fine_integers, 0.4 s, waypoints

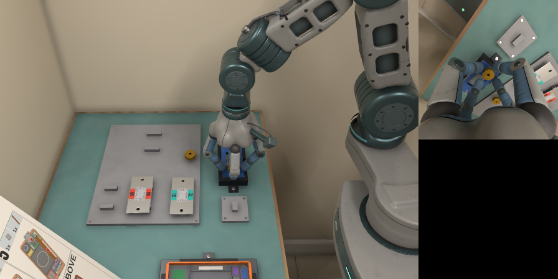R 376 -195 55, 0 0 -100, 100 -2 0, 34, tips 0 -27 157, 27 0 158, 0 27 157, -27 0 158. Base. Camera 429 483 761, 0 -74 -68, -100 0 -1
37558,-19470,5500,-22419,-22004,-19,3449,0,-2696,15724,2711,0,15765,0,2654,15717,-2711,0,15767,0,0,0

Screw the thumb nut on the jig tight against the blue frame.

37590,-19446,5582,-10352,-29647,-29,3495,0,-2761,15729,2722,0,15760,0,2665,15713,-2805,0,15776,22,0,1
